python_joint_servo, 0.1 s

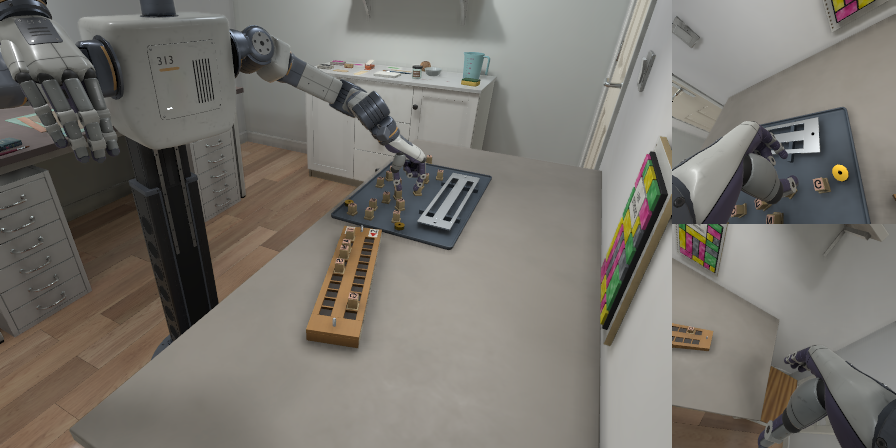R joints 99 74 -63 119 -97 93 -137, 469 -328 1261, 0 0 -100, 100 0 0, 96, tips 15 -12 123, 21 106 124, 4 106 125, -13 107 122, -28 104 102. L joints 24 59 -31 119 26 -96 81, 494 379 964, 0 0 -100, -71 -71 0, 16, tips 15 -25 125, 15 -69 126, 6 -44 74, -10 -40 66, -22 -39 59. Torso joints 771. Base. Camera 1046 -487 1434, -59 63 -50, 73 69 1
right.servo_j([1.724, 1.298, -1.107, 2.085, -1.688, 1.622, -2.387])
right.gripper.move(0.096)
right.move_thumb(0.015, -0.012, 0.123)
right.move_index(0.021, 0.106, 0.124)
right.move_middle(0.004, 0.106, 0.125)
right.move_ring(-0.013, 0.107, 0.122)
right.move_little(-0.028, 0.104, 0.102)
left.servo_j([0.416, 1.035, -0.543, 2.082, 0.462, -1.669, 1.415])
left.gripper.move(0.016)
left.move_thumb(0.015, -0.025, 0.125)
left.move_index(0.015, -0.069, 0.126)
left.move_middle(0.006, -0.044, 0.074)
left.move_ring(-0.010, -0.040, 0.066)
left.move_little(-0.022, -0.039, 0.059)
torso.move(0.771)
base.move(0.000, 0.000, 0.000)

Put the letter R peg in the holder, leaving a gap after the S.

right.servo_j([1.723, 1.299, -1.107, 2.086, -1.689, 1.621, -2.387])
left.servo_j([0.265, 1.232, -0.447, 2.081, 0.564, -1.511, 1.465])
left.gripper.move(0.015)
left.move_middle(0.006, -0.044, 0.075)
left.move_little(-0.021, -0.039, 0.059)
